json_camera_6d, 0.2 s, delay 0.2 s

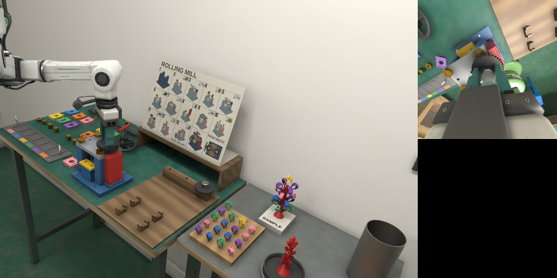R -347 0 1120, -12 88 46, 54 44 -72, 36. Base. Camera 741, 12 -88 -46
{"arm": {"position": [-0.347, 0.000, 1.120], "rotation": [0.834, -0.159, 0.528, 0.538, 0.444, -0.716], "gripper": 0.036}, "base": [0.000, 0.000, 0.000]}

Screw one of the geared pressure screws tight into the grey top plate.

{"arm": {"position": [-0.348, 0.001, 1.120], "rotation": [0.145, -0.439, 0.886, 0.982, 0.173, -0.075], "gripper": 0.036}, "base": [0.000, 0.000, 0.000]}
